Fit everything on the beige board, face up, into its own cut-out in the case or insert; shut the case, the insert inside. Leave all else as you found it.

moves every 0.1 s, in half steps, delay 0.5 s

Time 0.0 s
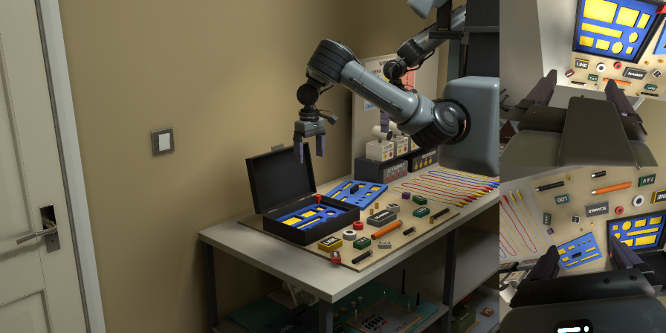C516 R627608717500600500425500434094e699502714 L545618666500600500575500566094e551531594

hold
R500498500 L500496500
R500490500e500490500 L500490500e500490500
R500478500e500478500 L500480500e500478500
R500470500e498468501 L500470500e500468500
R500462500e500462500 L500462500e500462500
R500454500e502458499 L500454500e502458499
R500448500e506458498 L500448500e502456499
R500454500e502458499 L500454500e502458499
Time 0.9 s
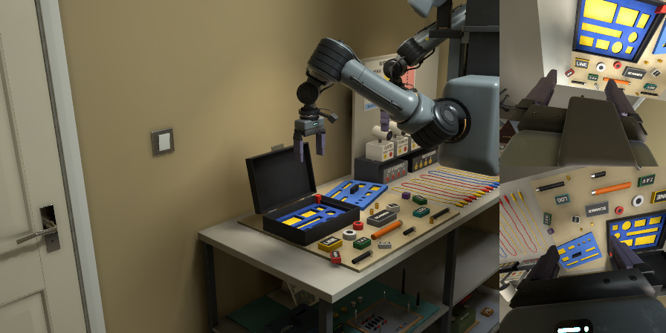C516 R627606717500600500425500434094e699501714 L545616666500600500575500566094e551530594

R500458500e499458498 L500458500e501458502
R500460500e499458498 L500460500e501458502
R500460500e500460500 L500460500e500460500
R500462500e498462501 L500462500e500462500
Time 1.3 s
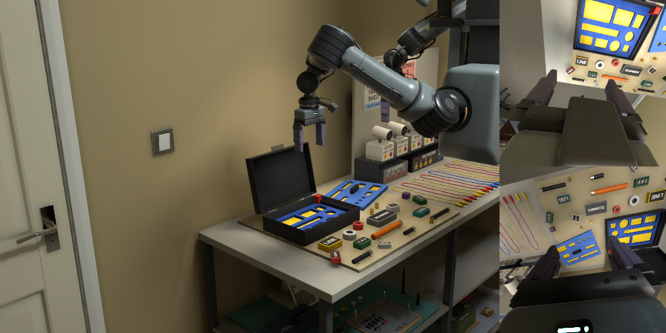C516 R627597717500600500425500434094e700493714 L545607666500600500575500566094e551522593

R500464500e498462501 L500464500e498462501
R500462500e498460501 L500462500e500460500
R500458500e500458500 L500458500e500458500
R500456500e500458500 L500456500e500458500
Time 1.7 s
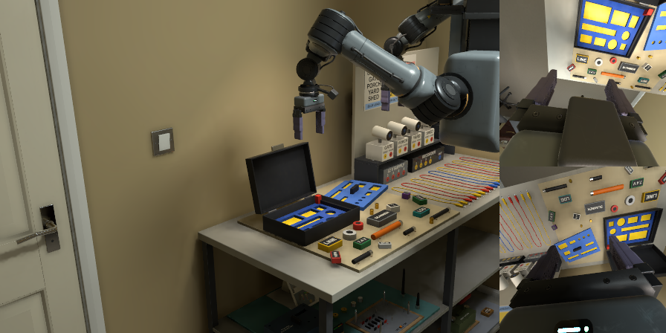C516 R627587717500600500425500434094e700484713 L545597666500600500575500566094e551512593

R500458500e500458500 L500458500e500458500
R500460500e500460500 L500460500e500458500
R500460500e500460500 L500460500e500460500
R500462500e498460501 L500462500e500462500
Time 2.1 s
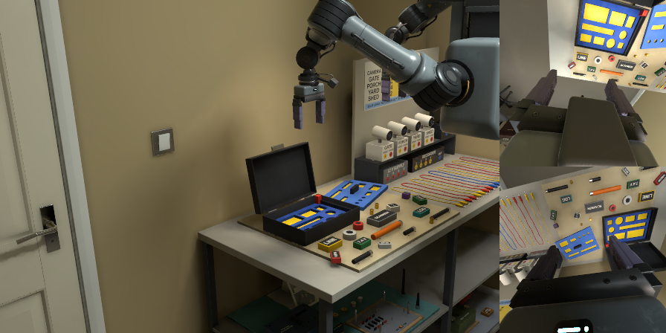C516 R627578717500600500425500434094e700475714 L545588666500600500575500566094e551503593

R498460501e498460501 L500462500e500460500
R500462500e498460501 L500462500e500460500
R500460500e500460500 L500458500e500460500
R500460500e500460500 L500460500e500460500
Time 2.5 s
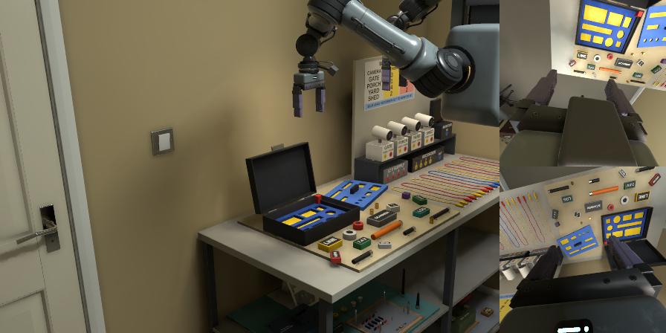C516 R627569717500600500425500434094e700465714 L545579666500600500575500566094e551494593

R500464500e498460501 L500464500e498462501
R500472500e493462505 L500472500e496464502
R500482500e495474504 L500482500e496476502
R500492500 L500492500
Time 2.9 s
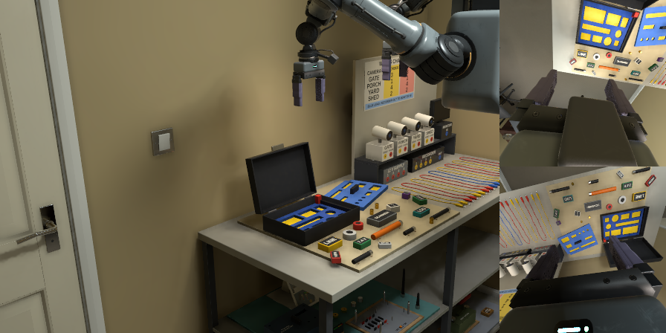C516 R627560717500600500425500434094e700456714 L545570666500600500575500566094e551485593

hold
hold
hold
hold
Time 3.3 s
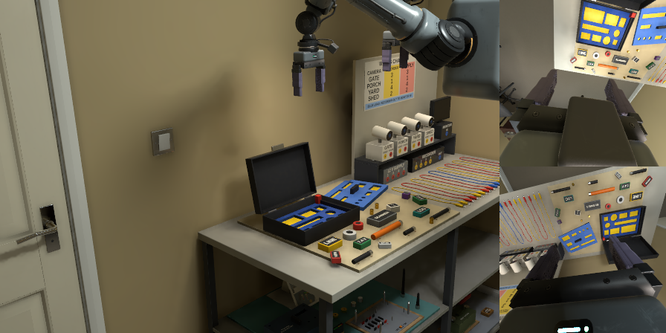C516 R627553717500600500425500434094e699448714 L545563666500600500575500566094e551477594

hold
B502504503
B507513511
B512524520
B517534528
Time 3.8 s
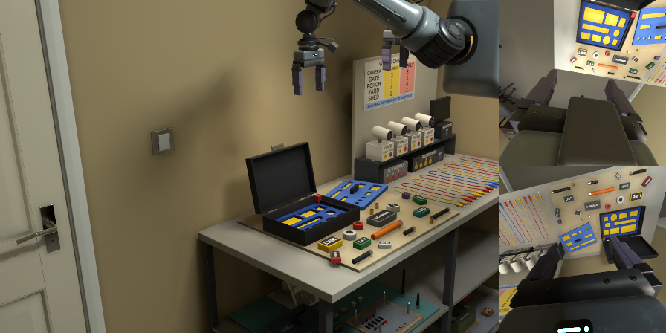C516 R627552717500600500425500434094e699446714 L545562666500600500575500566094e550476594

B520542535
B523549541
B526554544
B527557546
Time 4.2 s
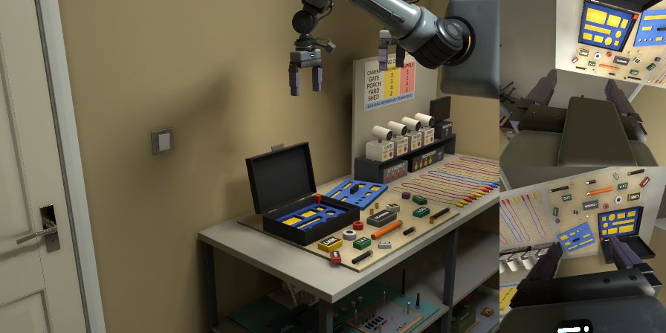C516 R621552715500600500427500432094e695446714 L540562662500600500573500568094e548475591

B527557547
B526555546
B524552543
B521546538
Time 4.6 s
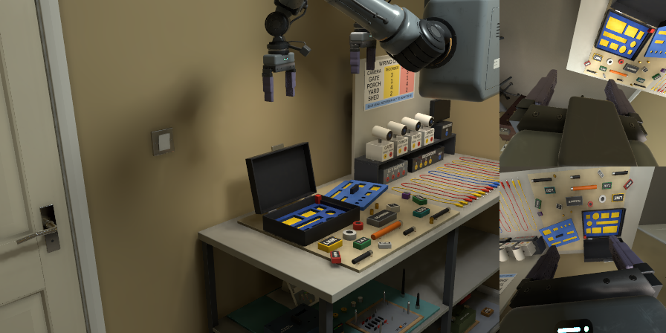C516 R596552704500600500434500425094e667446710 L520562644500600500566500575094e534475572

B518538533
B515529525
B510520517
B505509508
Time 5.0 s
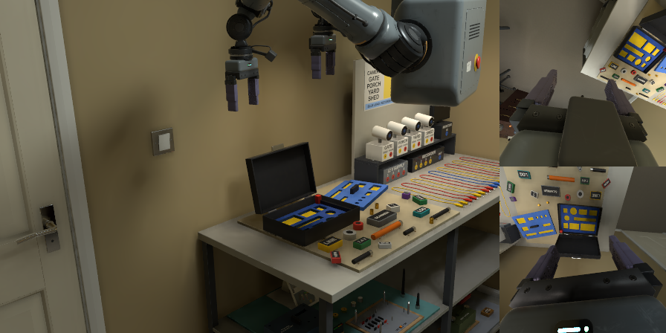C516 R555552681500600500447500415094e629446699 L490562609500600500553500585094e517476544

hold
hold
hold
hold
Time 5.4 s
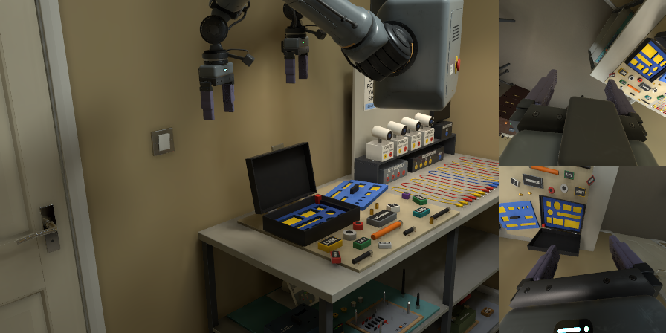C516 R534552664500600500455500411094e604446688 L476562587500600500545500589094e508476523

hold
E489503
E464509
E430517
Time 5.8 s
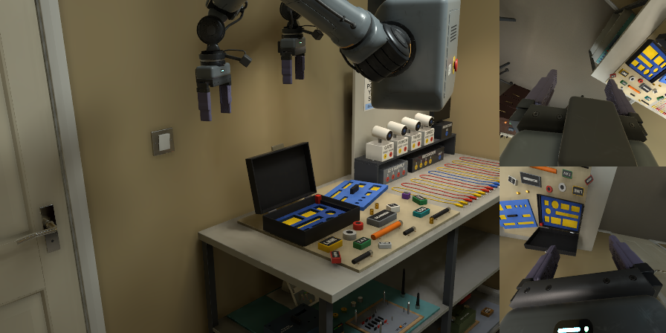C516 R533552663500600500455500411094e600446687 L476562585500600500545500589094e507475520

E399525
E378530
E371532
E380530
E403524
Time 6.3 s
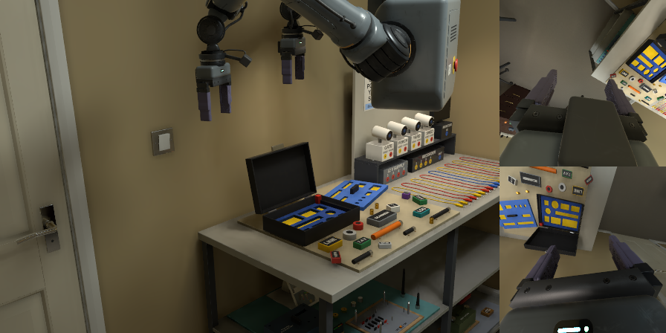C516 R533552663500600500455500411094e600446687 L475562585500600500545500589094e507475520

E438515
hold
hold
hold
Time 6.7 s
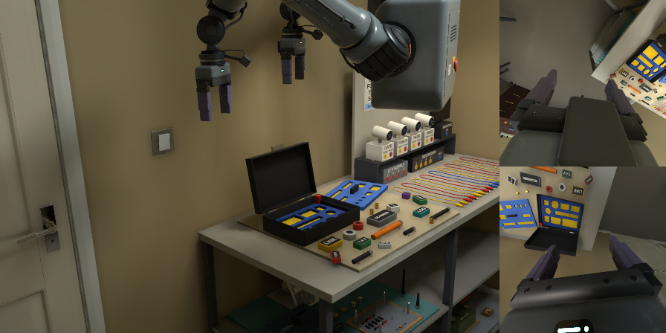C516 R533552663500600500455500411094e600446687 L475562585500600500545500589094e507475520

hold
hold
hold
R500516500500506500478e488510516
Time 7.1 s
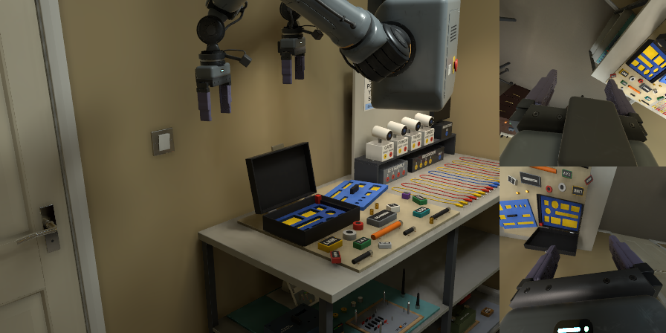C516 R533552663500600500455500411094e600446687 L475562585500600500545500589094e507475520

R502536501500512500500e473524535
R505564504500520500500e454544556
R509586505500528500500e440562567
R514598508500532500500e442562556
R520602513500534500500e449556539
R528602516500536500500e457570553
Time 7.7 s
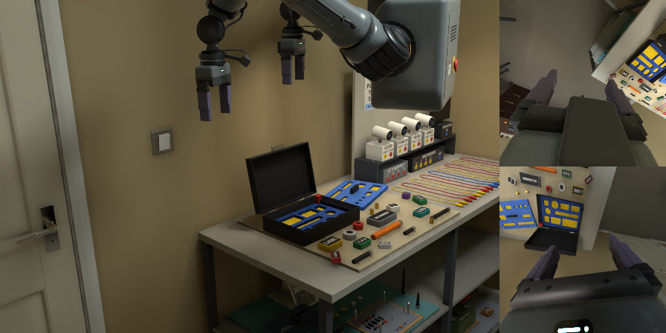C516 R533554663500600500454500411094e599447688 L475562585500600500545500589094e507475520

R534598519500534500500e464594573
R540594523502534501500e476604580
R548592530502536501500e491602574
R553586533500534500500e508604572
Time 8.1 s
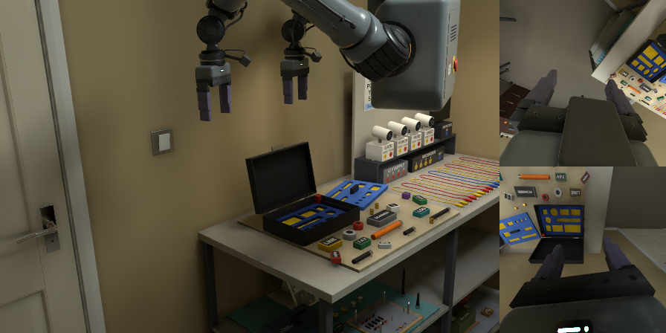C516 R535571664500600500437500422072e587459701 L475562585500600500545500589094e507475520

R557582534500534500500e525610572
R560578537500534500500e543616569
R566574539500534500500e564614567
R569568541502536501500e576602556
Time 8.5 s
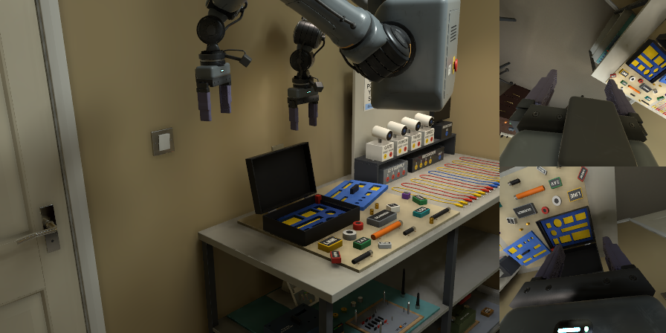C516 R542594669500600500419500442072e579479715 L475562585500600500545500589094e507475520

R573566544502536501500e590588544 Le499496502
R574564545500534500500e600570534
R576558546500534500500e614560530
R577554547500534500500e621550518
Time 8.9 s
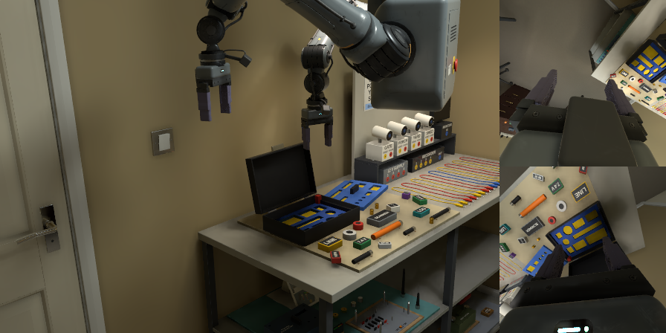C516 R554612676500600500406500466072e584503731 L475562585500600500545500589094e507476520

R580552550500534500500e628536508
R579550551502534501500e625522498
R582548551500536500500e623510489
R582544548500536500500e617502482
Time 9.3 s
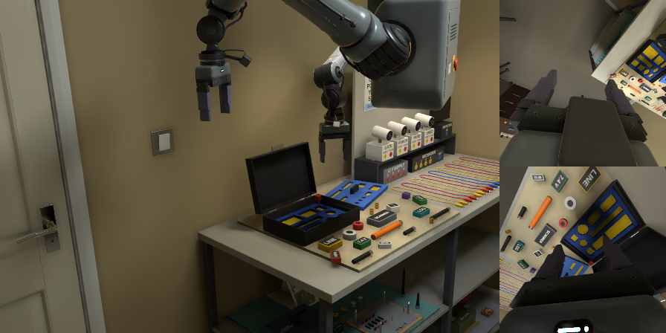C516 R570627686500600500400500492072e604523742 L475562585500600500545500589094e507475520

R582542551500534500500
R585542551500534500500
R585540551502534501500
R585538551502534501500
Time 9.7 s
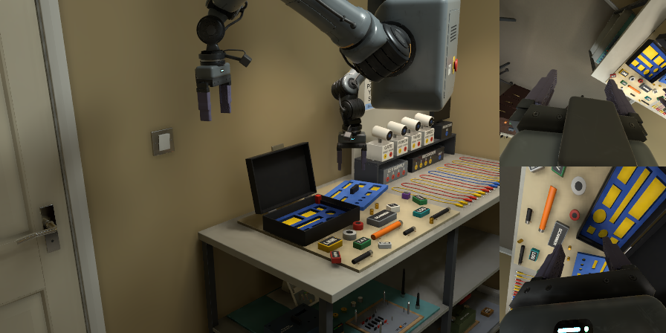C516 R588639698500600500402500519072e631532744 L475562585500600500545500589094e508475520

R584538552500534500500
R584538552500534500500e535480484
R585536551500536500500e526482490
R586536552500536500500e515488494
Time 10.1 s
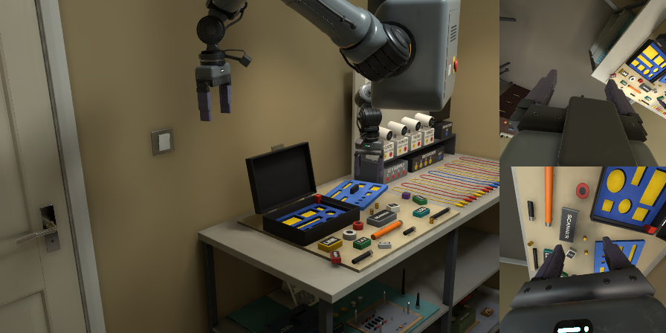C516 R606649709500600500411501545072e655530740 L475562585500600500545500589094e508475520

R586536552500534500500e506494499
R585536551502534501500e498498503
R585540551502534501500
R583542549500534500500
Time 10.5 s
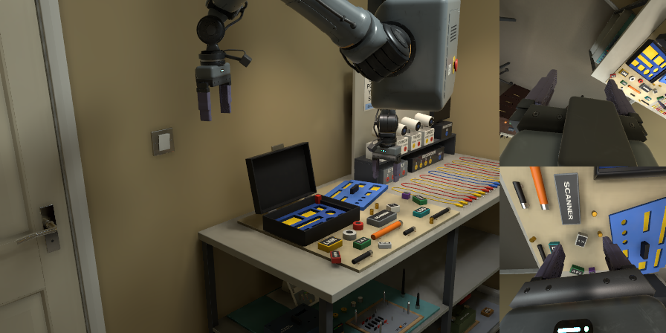C516 R623657719500600500424500565072e667526735 L475562585500600500545500589094e507475520

R579542548500534500500
R568540540500530500500
R554536529500522500500
R529532515500512500500
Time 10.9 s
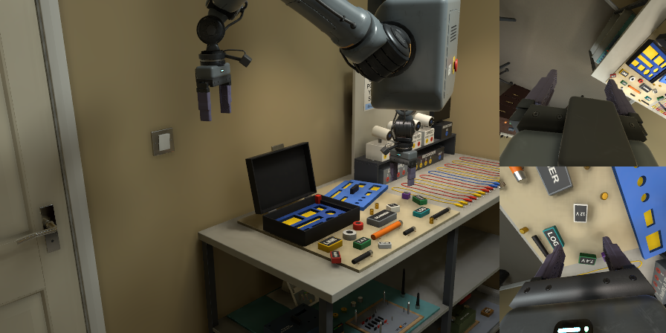C516 R644666733500600500447500585072e668524734 L475562585500600500545500589094e508475520

R509524505
R500514500e500516497
Re505504496
hold
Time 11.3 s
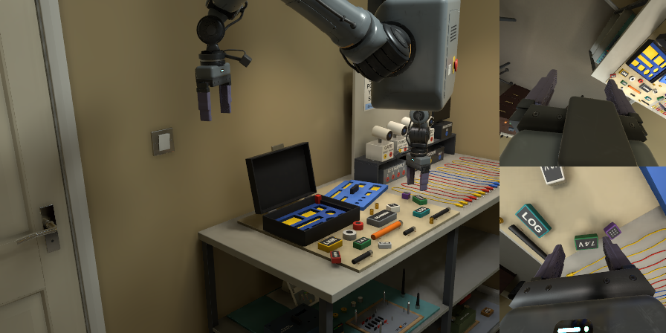C516 R662676743500600500470500595072e664530736 L475562585500600500545500589094e508475520

hold
hold
hold
hold
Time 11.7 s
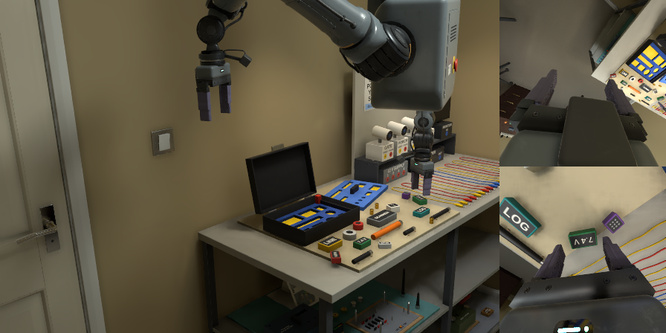C516 R665681745500600499475500597072e661536736 L475562585500600500545500589094e508475520

R503500500
hold
hold
hold
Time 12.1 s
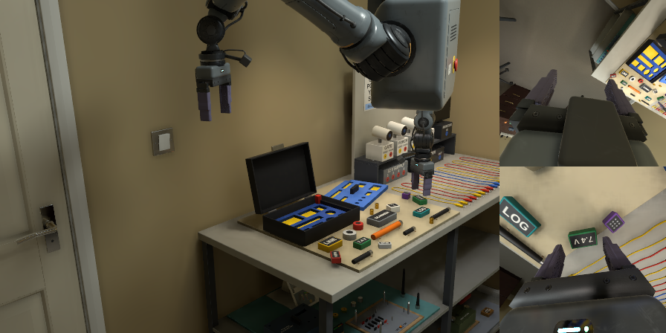C516 R665681745500600500475500597072e661536736 L475562585500600500545500589094e507475520

R497518500
R494538501
R496540499
R500530500
R502516501
hold
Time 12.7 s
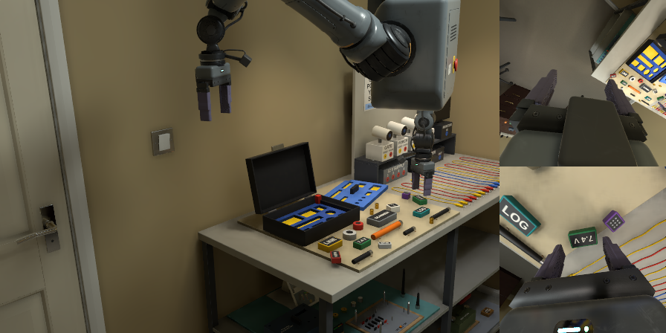C516 R666681745500600500475500597072e661536736 L475562585500600500545500589094e507475520

hold
R500500500502500501474
hold
hold
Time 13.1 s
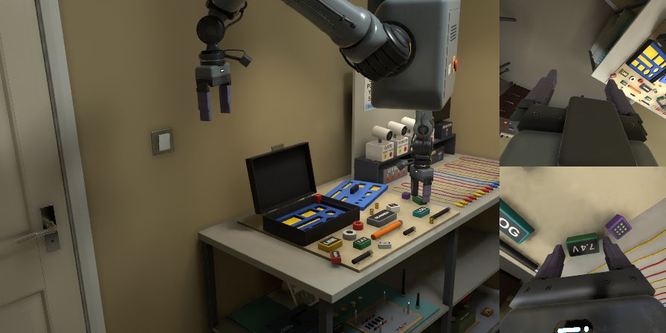C516 R665689745500600499475501597072e658544736 L475562585500600500545500589094e507475520

hold
hold
hold
hold
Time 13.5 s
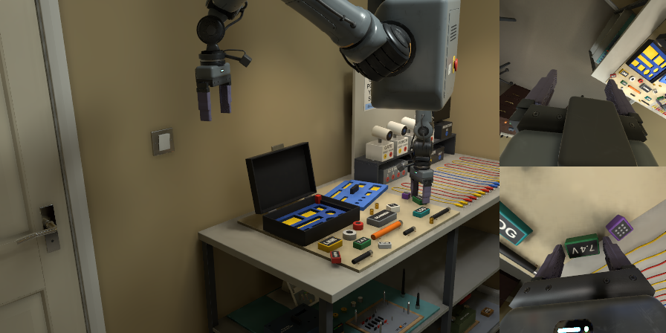C516 R665689745500600500475500597072e657545736 L475562585500600500545500589094e507475520

hold
R498484499498502499500
R492468494498504499500
R464460485500512500500
R433460466500520500500
R413466455500524500500
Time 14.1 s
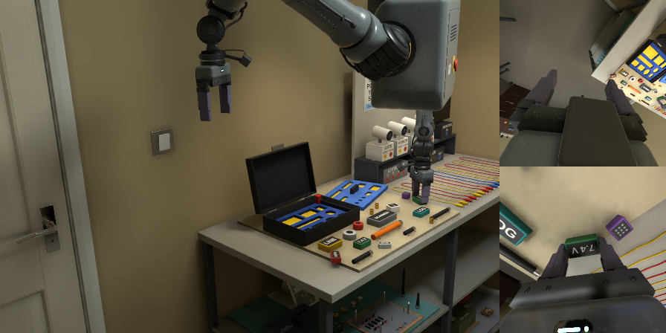C516 R665689745499600500475499597057e657545736 L475562585500600500545500589094e507475520

R410474450500526500500
R408478449500528500500
R405480449500528500500
R404482451500526500500
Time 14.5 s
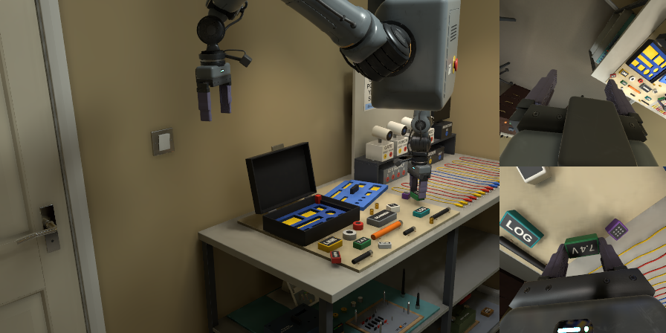C516 R660683742500600500482500598057e660538736 L475562585500600500545500589094e507475520

R405486449499526502500
R405488449499526502500
R405488449498526499500e457532510
R404488448500526500500e444536510
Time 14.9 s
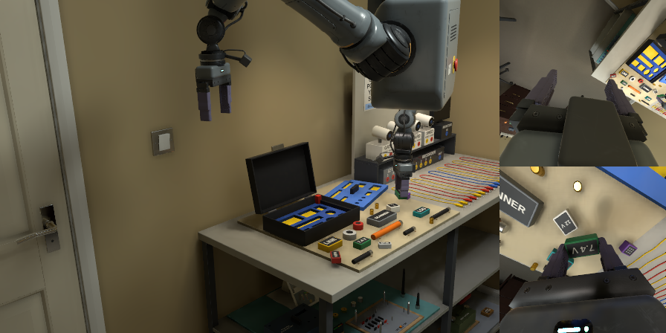C516 R639677731500600501502499600057e660534737 L475562585500600500545500589094e507475520

R404490451500526500500
R405492449500526500500
R404494448500526500500
R404496448500528500500
